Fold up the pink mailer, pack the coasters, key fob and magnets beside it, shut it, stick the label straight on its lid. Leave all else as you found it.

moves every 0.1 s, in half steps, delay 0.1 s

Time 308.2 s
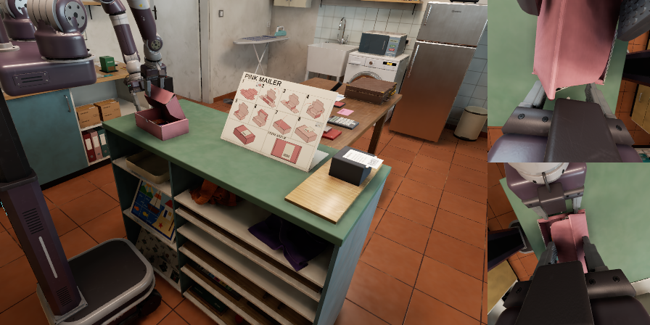C530 R407601565487596526571491570051e403488516 L393624574526593475431500428070e363504575

R485542488507502495500
R489542489507504495504
R493540493504502496500
R496540496504502498504
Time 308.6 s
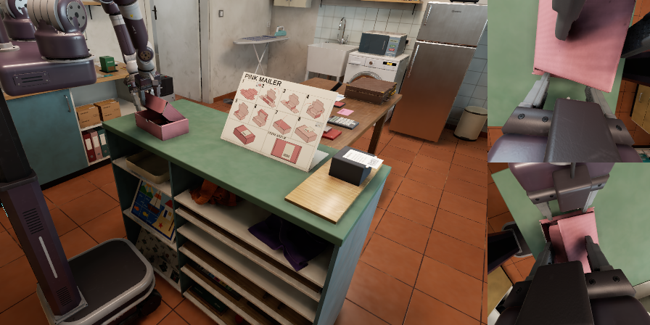C530 R403609562491595531572484568060e399494512 L393624575526593475431500428070e363504575

R498534498500500502500
R496530498493498505508
R494520499491496509500
R494514497491496509510
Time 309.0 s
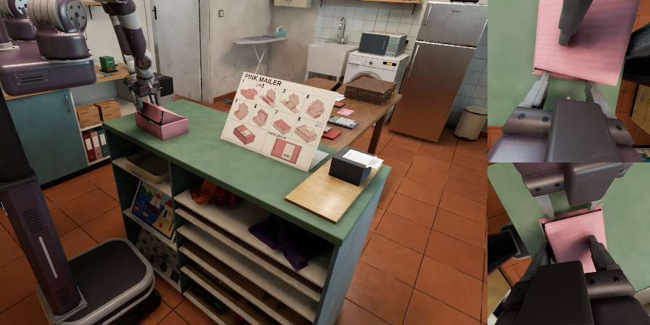C530 R401616561491595531572485568074e398501512 L393624575526593475431500428070e363504575

R493512495491498507500
R491514493495498506508
R491516493
R495518493
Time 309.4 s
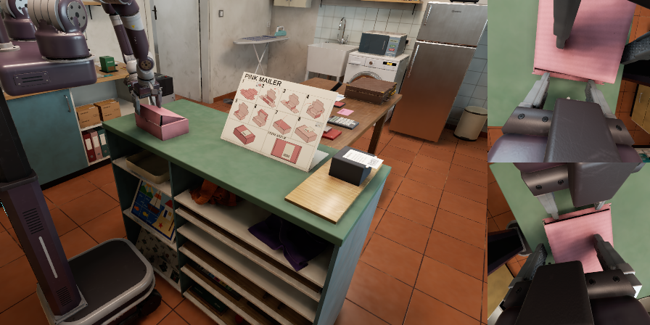C530 R400618560487596526571491570092e399502515 L393624575526593475431500428070e363504574

R496520496498500502500
R498520498
R500514498
R500508500
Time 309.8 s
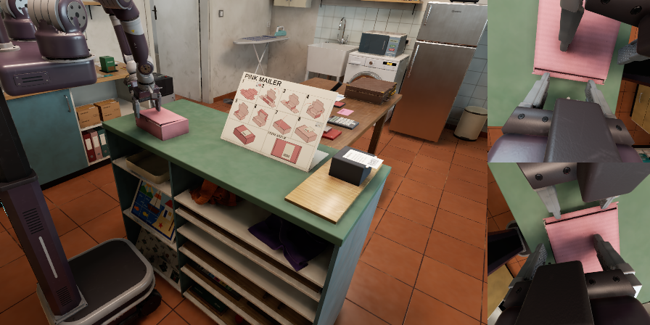C530 R399622560486596526571491570092e399505515 L393624575526593475431500428070e363504575

R500506500
hold
hold
R500488500 L500508498
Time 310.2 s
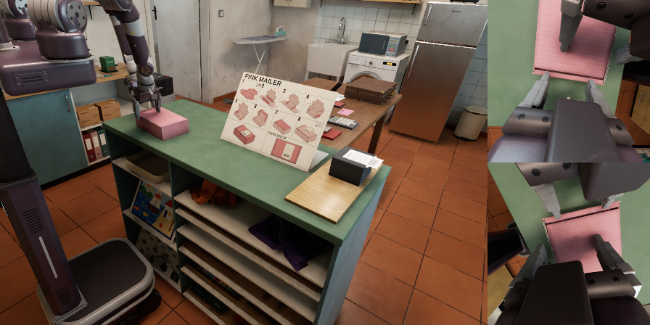C530 R399622560486596526571491570092e399506515 L393624575526593475431500428070e363504575

R502470498 L498492498
R509444489498502502500 L498466500506500505500
R515430472494504501491 L496440502509500507481
R530428447488506501500 L488432501513500512500
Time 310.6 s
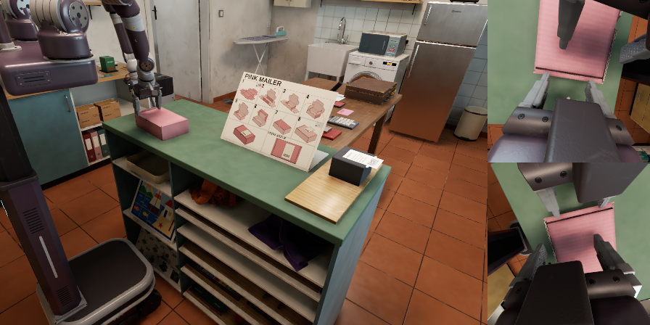C530 R400618560486596525571492570092e400500513 L393623575525594476431500428070e363500573

R545434427484508502488 L482434502514500516465
R556442414479512504500 L469444505512502517500
R561448410477512503487 L453456505508502519500
R563450408475512503500 L433466502504502519500
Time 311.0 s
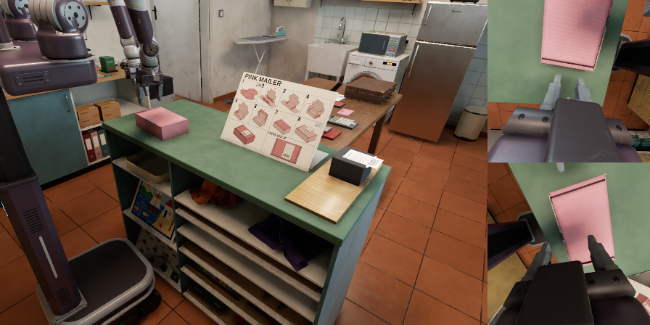C530 R409602545485598516576500565071e406484509 L389608576515598486431500428030e364485570

R561448406475512503488 L417472501500502518500
R559446404476512501500 L408476498498502518500
R561448404476512501487 L404476497496502520500
R567454407478514501500 L406476497496502520500
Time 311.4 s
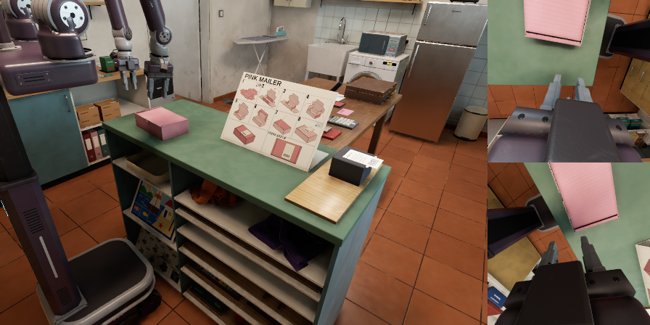C530 R421592529484599504580511558046e414472500 L375602577504599487430493429030e359477572

R573462410482514502497 L408478498498502520500
R580476416488516501500 L412478498498500518500
R587486421492518501500 L417478501498500516500
R591494424494518499500 L436482499498502514500
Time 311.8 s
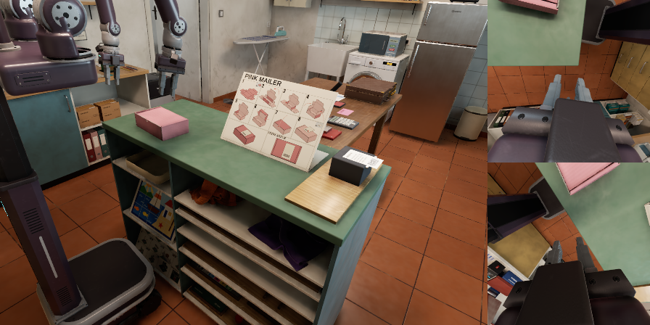C530 R438583507481598493586520546030e422467489 L354596577490598484431482430030e351471575

R593498426496518498500 L456488499499502510500
R591502430498518498500 L476492497
R584502435498516498500 L490496499500500504500
R564500449498512498500
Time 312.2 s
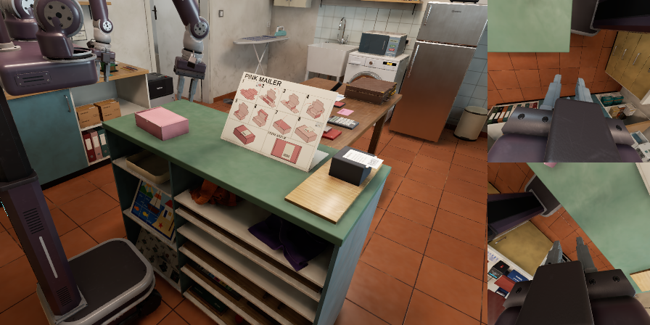C530 R457582492480598494592521533030e433469480 L344594577484597483432477431030e346469575

R542498467498508498500
R520500484
R505498494
R498498498
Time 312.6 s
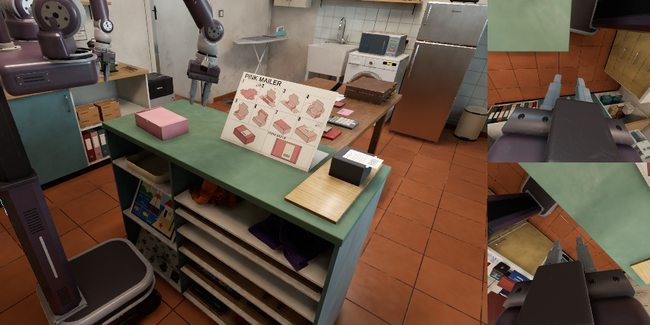C530 R467583484479598495594521527030e438472475 L344594577483597483432476431030e346469575

hold
hold
L498500498
hold
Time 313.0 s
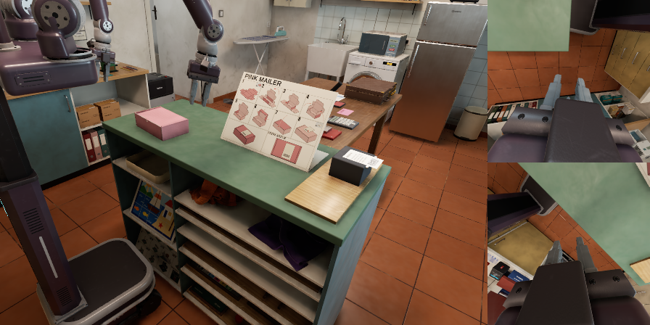C530 R467582484480598495594521527030e438472475 L344594577483597483432476431030e346469575

B500497500
B500492501
B500487501
B500483502
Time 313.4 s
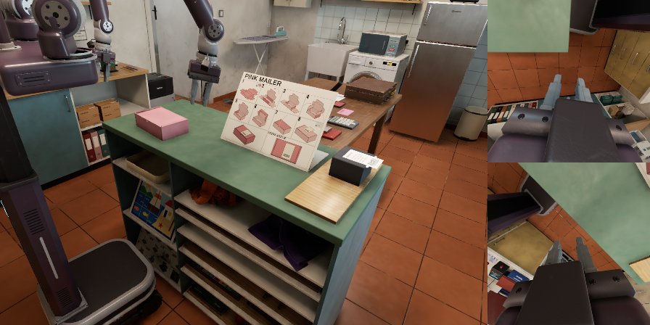C530 R468582483480598494594521528030e439472474 L345594576483597483432476431030e347469574

B501478502
B501474502
B501470503
B501466504
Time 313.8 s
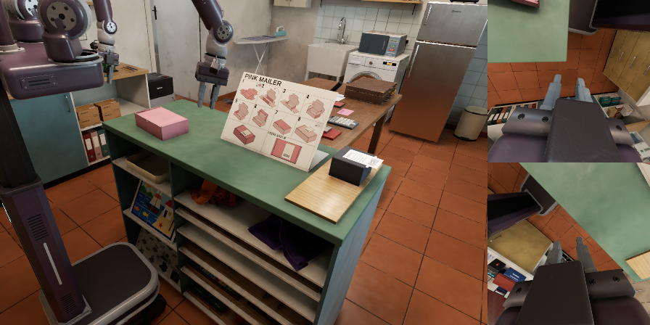C530 R476582477480598494594521528030e446472468 L352594569483597483433476430030e353470568

B501462504
B500458504
B501455504
B501451505
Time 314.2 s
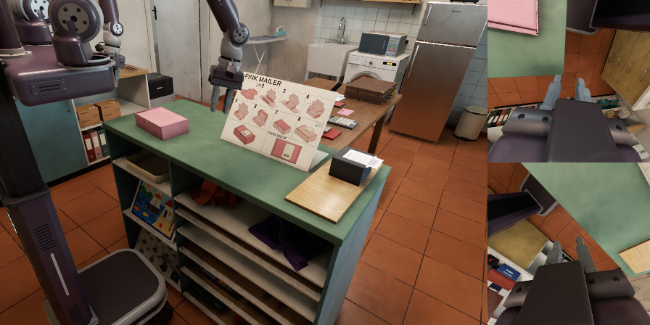C530 R488582467480598494593521529030e458472459 L363594558483597483433476429030e364469558

B501448505
B501445505
B502442505
B502439506
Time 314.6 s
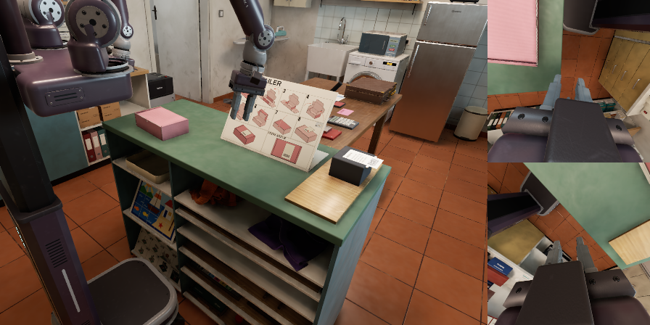C530 R505582454480598494593521531030e474472445 L378594543484597482435476428030e379470543

B501437506
B501434507
B502433507
B502431507
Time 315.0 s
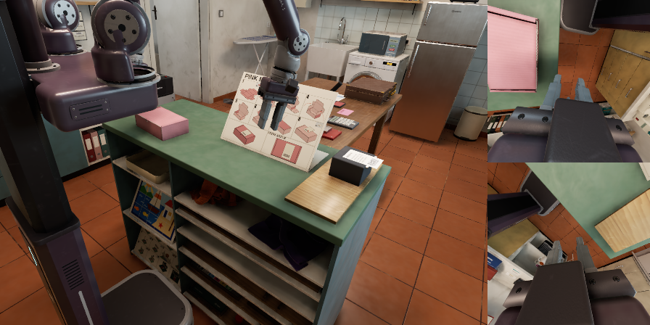C530 R526582438480598493592521533030e495472429 L397594525484597482436476427030e398470525

B501429507
B501428507
B502427507
B502426507
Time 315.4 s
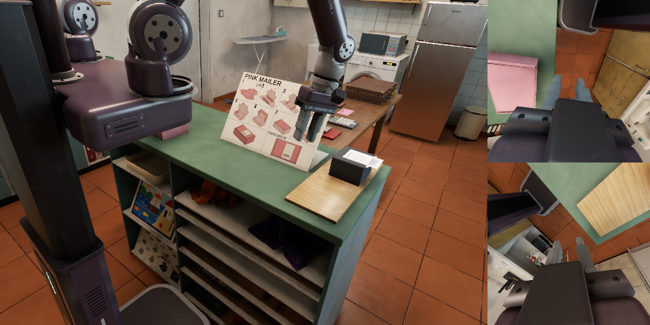C530 R546582424481598493592521534030e518472412 L416594508484597482437476426030e419470506

B502425507
B502425507
B502426507
B502426507
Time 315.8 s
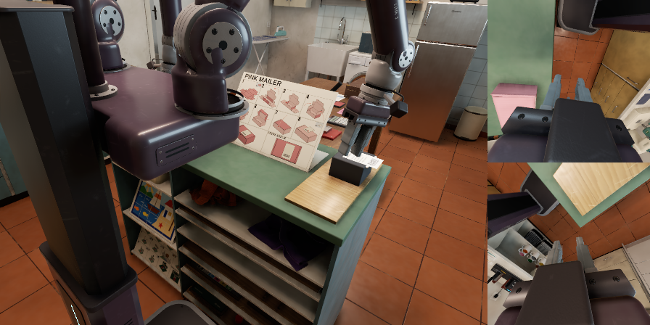C530 R574583404481598493591521536030e543472394 L442594485485597482439476424030e442470486

B502427507
B501428507
B501428507
B502430507
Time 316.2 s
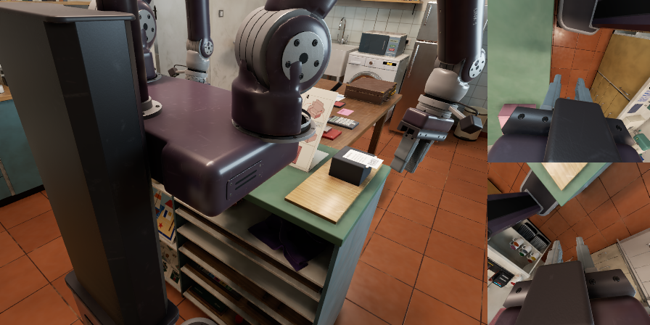C530 R599583388481598492590521538030e568472377 L465594466485597481441476423030e465470466

B502431507
B502434506
B501436506
B501438506
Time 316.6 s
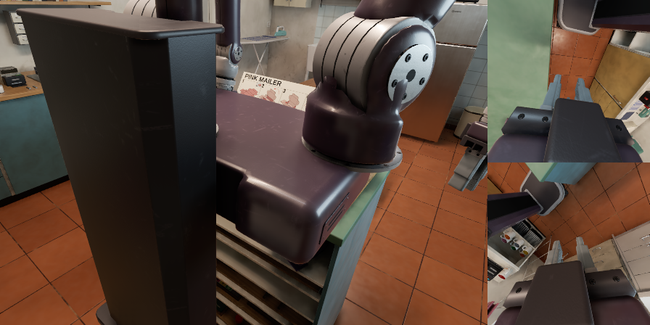C530 R622583373481598492589521540030e592472362 L487594448485597481442476422030e487470449

B501441506
B502443506
B502446505
B501449505
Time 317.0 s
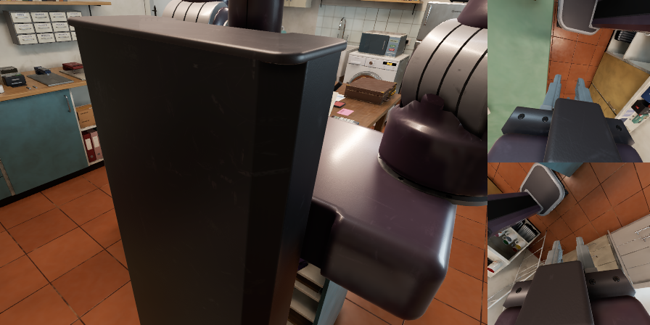C530 R643583361481598492589521542030e613472349 L506594434486597481444476421030e506470434

B501452505
B501457504
B501460504
B501464504
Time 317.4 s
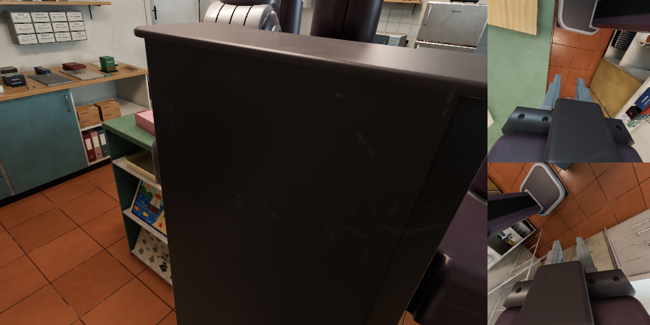C530 R659583351481598491588521543030e630472338 L522594422486597481445476420030e522470422

B500468503
B500472502
B501477502
B501481502
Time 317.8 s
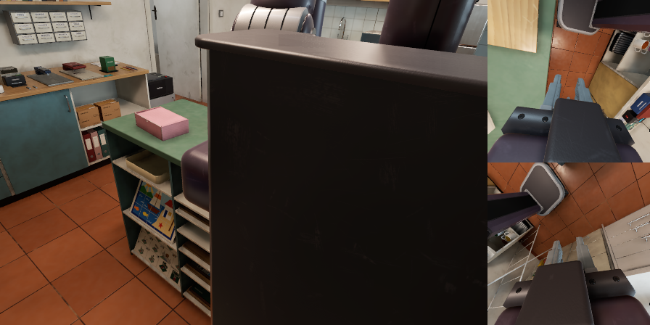C530 R670583345481598491588521544030e641472331 L532594415486597480445476420030e533470414

B500485502
B500489501
B500493500
B500497502
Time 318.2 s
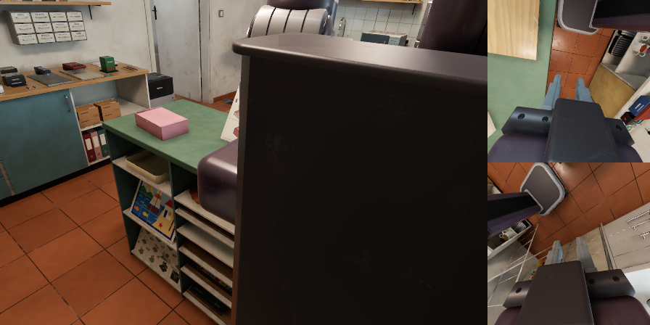C530 R674583343481598491587521544030e647472328 L536594412486597480446476419030e538470411

B500498510
B499496523
B499493537
B499490550
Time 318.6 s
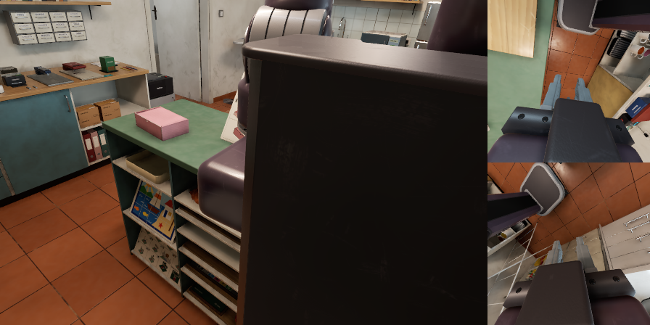C530 R674582347482598490585521548030e648472330 L533594410487597480449476417030e537470409

B499488561
B499486568
B499485572
B499485574
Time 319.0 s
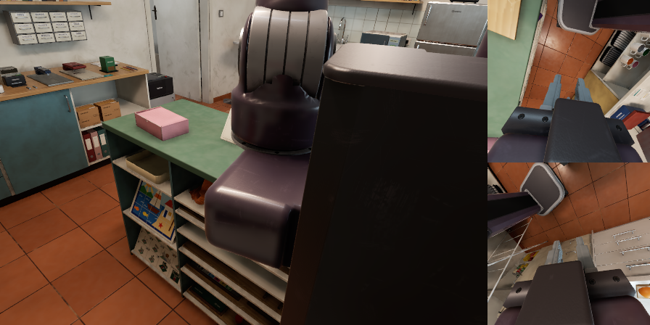C530 R671582366484598487575521563030e648472344 L520594402491597478466476409030e525470402

B499486571
B499487567
L498498498 B500488559
B500490548
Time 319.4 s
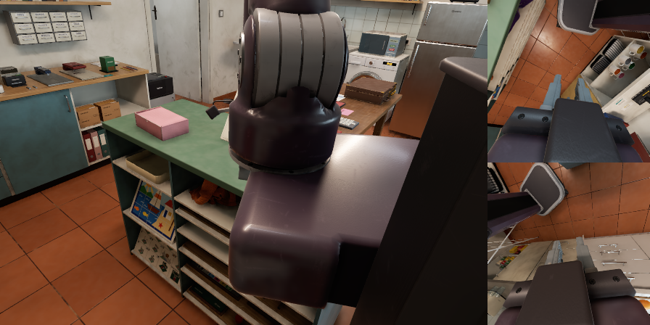C530 R662583387487598484560521577030e645472361 L507594390496597476485476404030e512470391

B499493535
B499496520
hold
hold
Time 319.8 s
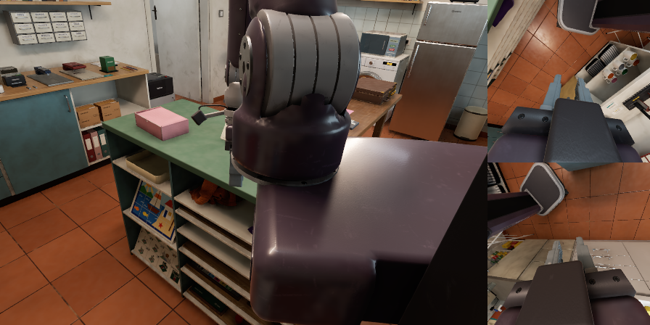C530 R658583395489598483553521582030e642472369 L503594385498597476494476403030e506469385

hold
hold
hold
hold
hold
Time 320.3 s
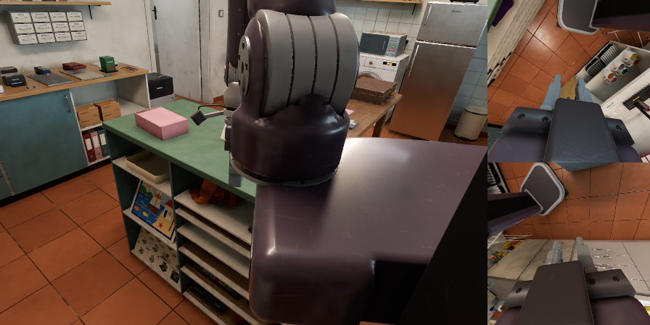C530 R658583395488598483553521582030e642472369 L503594385498597476494476403030e506469385

R498506498e500508500 L498506498e500508500
R498520498e500524502 L498522498e500524500
R498538498e500540502 L500538498e500540502
R500548498e502548502 L500548498e500548504
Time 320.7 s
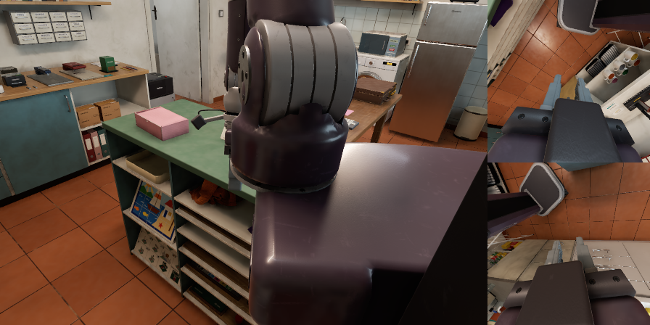C530 R657586395488598483553521582030e642474369 L503597385498597476494476403030e506472385

R500550498e502550504 L500552498e499552506
R500546498e502546502 L500548498e500548504
R500536498e498540500 L498536498e500538498
R500520498e496528496 L498520498e501524492
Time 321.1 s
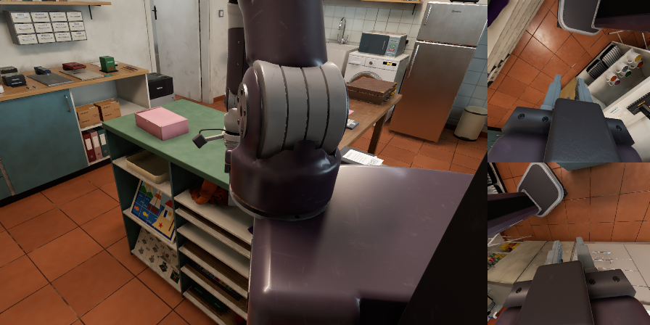C530 R658597395488598483553521582030e642484369 L503608385498597476494476403030e506482386

hold
hold
hold
hold
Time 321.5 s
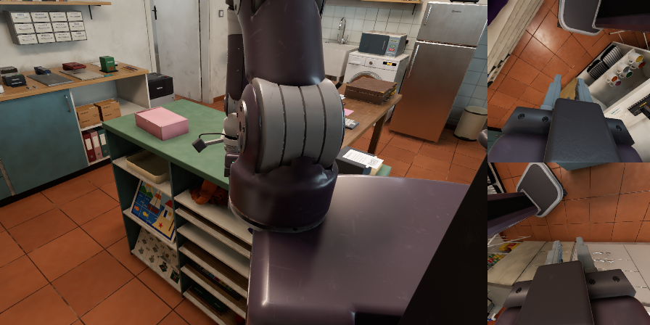C530 R658598395489598483553521582030e642487369 L503610385498597476494476403030e506485385

hold
R513504508505496494500
R530508521510492487500
R552514540519486476500
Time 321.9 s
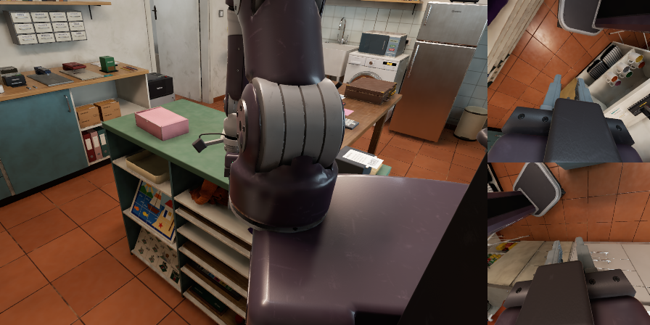C530 R660599396491598485552517583030e642488369 L503610385498597476494476403030e506485385

R570518556526482467500
R578516573532476463500
R573512585534472464500
R560504593538470466500
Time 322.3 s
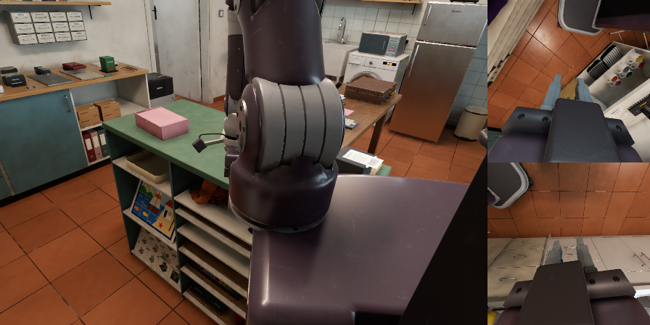C530 R675603410515599504540490591030e643491370 L503610385498597476494476403030e506485385

R543496598542468471500
R525488599543464477500
R507484601542460483500
R491482598540458486500
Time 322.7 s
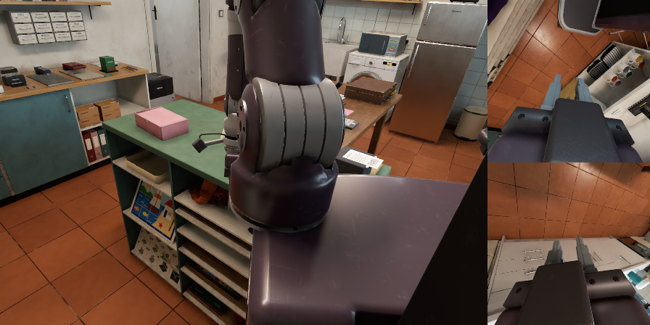C530 R683602431528589537513459590030e643497372 L503610385498597476494476403030e506485385

R475480592539456492500
R456480584538454498500
R440482572536452504500
R423484556531450508500
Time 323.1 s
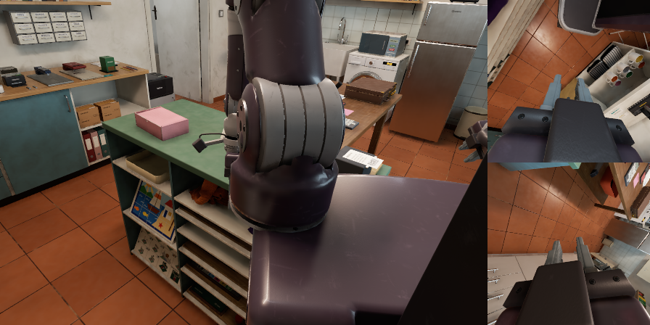C530 R676599450515574566483437575030e646500377 L503610385498597476494476403030e506485385

R413484542527448511500
R407488526522446517500
R402492509516446520500
R400496491512446521500
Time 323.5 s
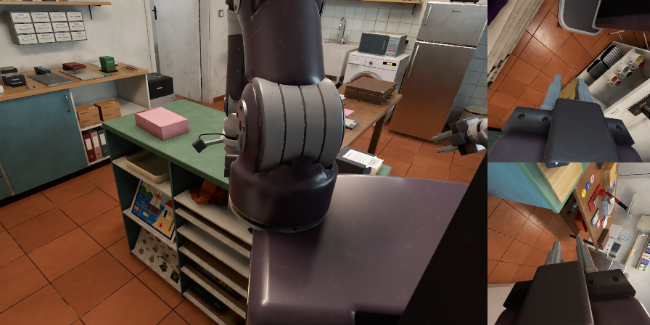C530 R658597458481561577465423553030e648504380 L503610385498597476494476403030e506485385

R402498475507446523500
R408498463501446522500
R418500457498452522500
R438500461498462518500
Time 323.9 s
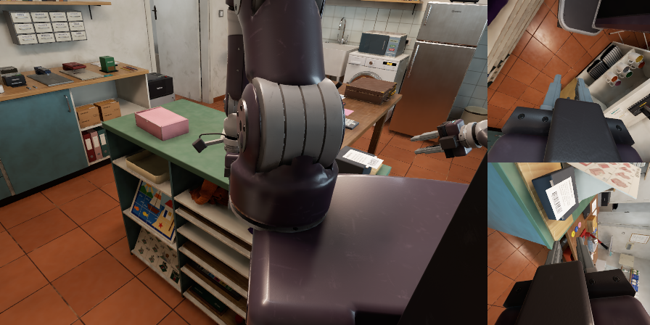C530 R638596453446554564460416536030e649508382 L503610385498597476494476403030e506485385

R459500471499474512500
R480500484
R493498491500496502500
hold
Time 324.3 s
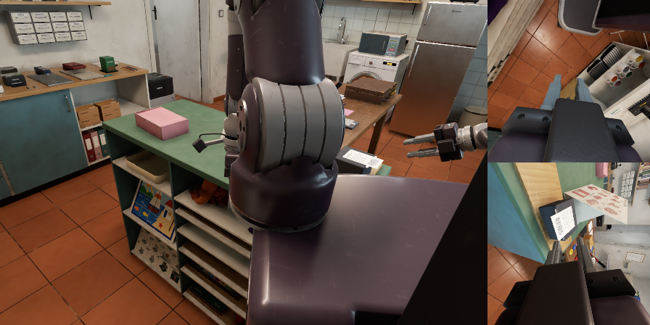C530 R631597449433550555461414531030e650511383 L503610385498597476494476403030e506485385

R498498498
hold
R498506500504498504500
R496518500507498509500
R496536502512500515500
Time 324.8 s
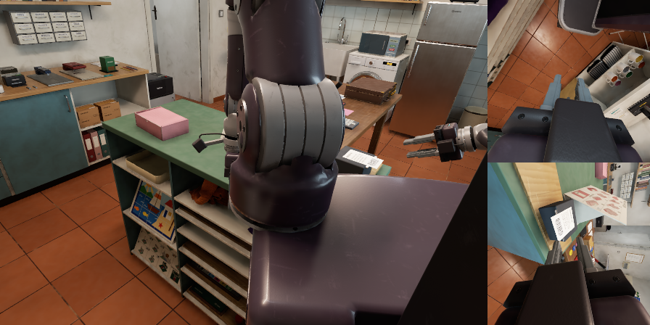C530 R631598449432549555462413530030e650513384 L503610385498597476494476403030e506485385

R495550506518500522500
R495558509521500527500
R491558511521500527500
R480548514520502522500
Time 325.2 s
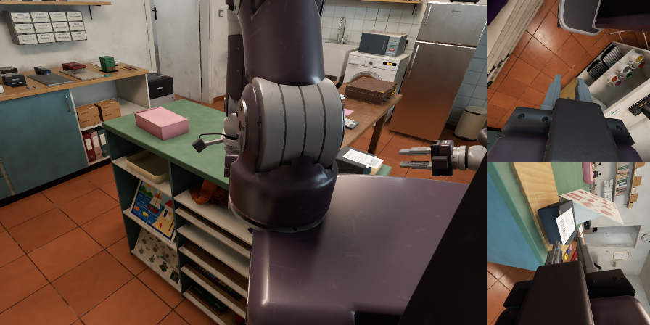C530 R630608450425532558475405520030e653531385 L503610385498597476494476403030e506485385

R470536519514502518500
R463520524509502511500
R461510528506502505500
R461502528504502502500
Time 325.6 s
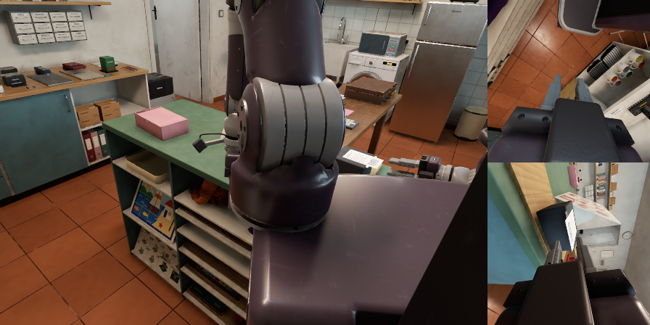C530 R625616454422516560487401511030e650550386 L503610385498597476494476403030e506485385

R467500524
R478498516
R487498509
hold
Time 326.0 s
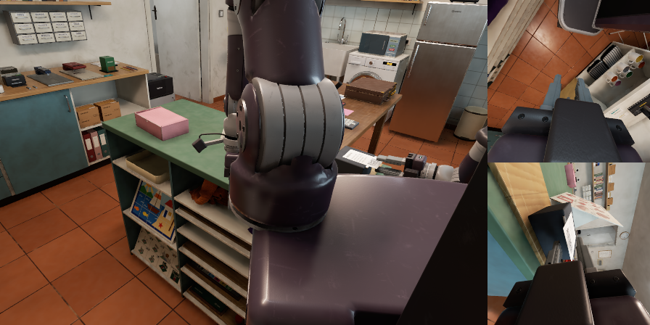C530 R618617460422514561489401508030e645553388 L503610385498597476494476403030e506485385

hold
R500498498500500500470
hold
hold
hold
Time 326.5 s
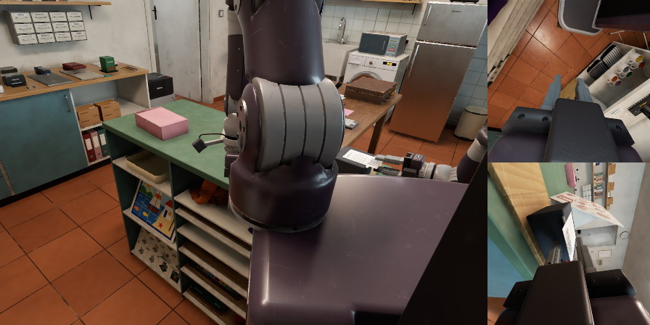C530 R617617461422514561489401508030e645554388 L503610385498597476494476403030e506485385

hold
hold
R498504498
hold
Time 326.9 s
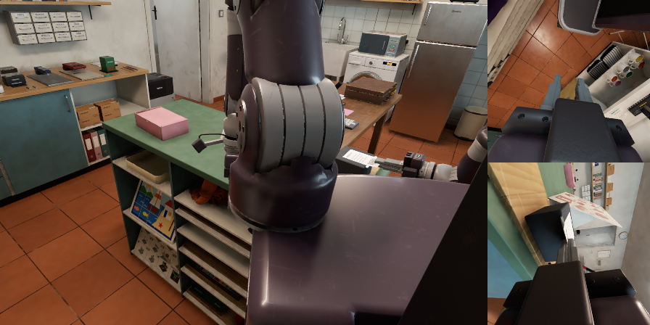C530 R617616461422513561489401507000e645554388 L503610384498597476494476403030e506485385

hold
hold
R501500494
R505496493
R512484487
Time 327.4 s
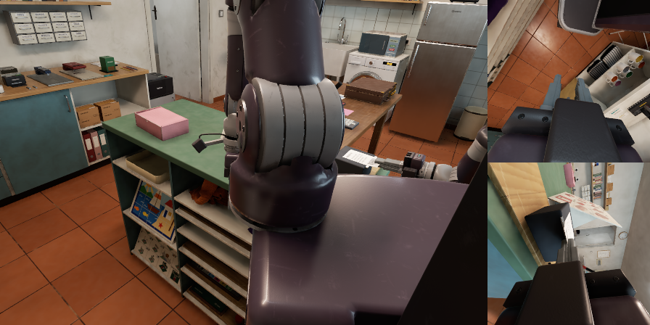C530 R617616460422513561489401507000e645553388 L503610385498597476494476403030e506485385

R516470484
R518456484
R516446484
R514434487
